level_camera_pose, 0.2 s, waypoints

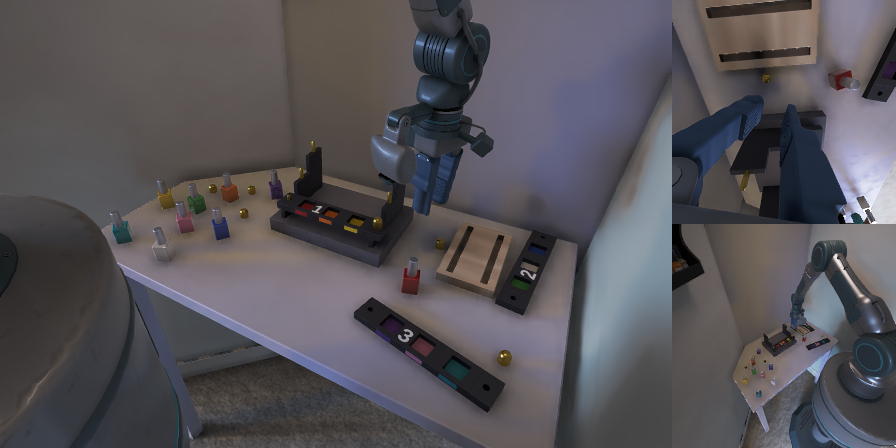R 146 374 566, -3 100 1, -77 -2 -64, 27. Camera 475, -1 59 81, 100 1 0
R537593391497600501423498436027

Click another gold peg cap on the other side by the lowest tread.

R541595391499600500442500419027
